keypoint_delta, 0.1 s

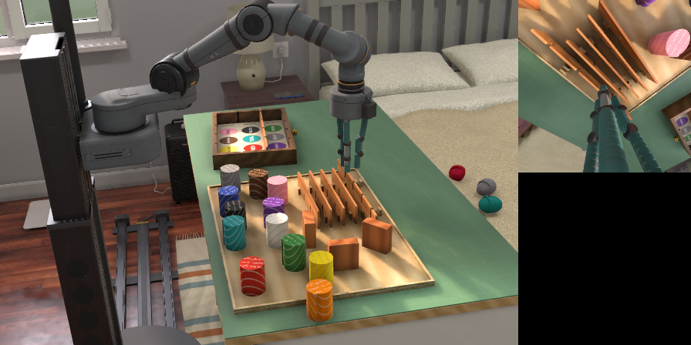R 189 750 1572, -2 100 1, -99 -1 -16, 25. Base. Camera 861, -2 44 90, 100 5 0

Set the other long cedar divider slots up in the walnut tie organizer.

R511506479501500500502500500
